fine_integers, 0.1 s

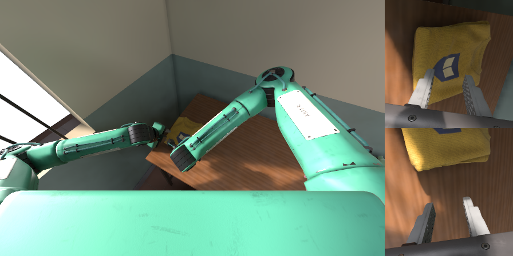R 406 -21 953, 52 -25 -82, 75 -34 57, 40. L 496 140 954, 50 -29 -81, 68 -45 58, 41. Base. Head 0 54. Camera 128 2 1537, 58 0 -81, 0 -100 0
40647,-2069,95326,21779,13983,4298,3979,49621,14003,95416,22677,12286,4331,4064,0,0,0,5,9485

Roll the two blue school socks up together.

40878,-3867,94956,21505,15542,3868,3979,50414,12919,95069,23971,11131,3911,4064,5,-12,5,5,9488
